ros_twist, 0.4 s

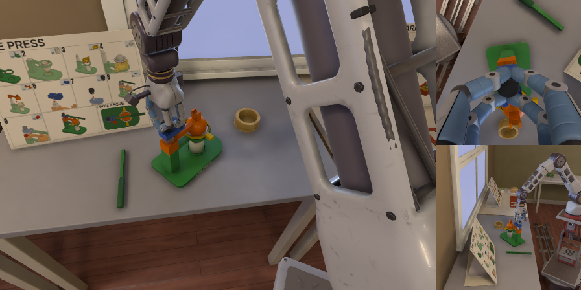R 619 -342 1063, 1 0 -100, 90 -44 0, 0, tips 20 -3 143, 18 9 145, -18 4 143, -18 -9 145. Base. Camera 351 78 1565, 18 -62 -76, -93 -35 6

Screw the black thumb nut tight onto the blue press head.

twist: {linear: {x: 0.000, y: -0.001, z: -0.001}, angular: {x: 0.00, y: 0.00, z: 0.11}}
gripper: {position: 0.040}
thumb: {thumb_x: -0.002, thumb_y: -0.023, thumb_z: 0.004}
index: {index_x: 0.000, index_y: 0.036, index_z: 0.004}
middle: {middle_x: 0.000, middle_y: 0.039, middle_z: 0.005}
ring: {ring_x: 0.000, ring_y: -0.027, ring_z: 0.006}
cmd_vel: {linear: {x: 0.000, y: 0.000}, angular: {z: 0.000}}
